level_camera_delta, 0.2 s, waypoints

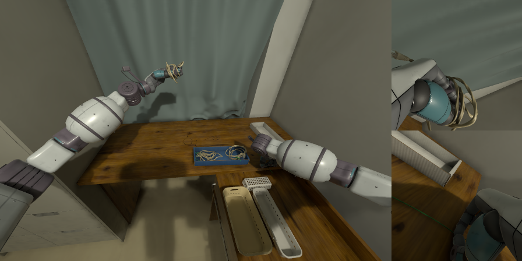R 438 653 527, 0 100 1, 99 0 16, 0, tips 24 48 132, 28 63 134, 9 56 79. L -84 132 688, 97 -24 0, 0 1 -100, 0, tips 22 -53 153, 31 -65 156, 6 -57 153. Base. Head 0 36. Camera 751, 0 58 81, 100 0 0

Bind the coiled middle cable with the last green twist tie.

R501491497499500500500t500494500i498511501m500498511 L501500500500500500501t501487495i498514495m499500499 B500500500
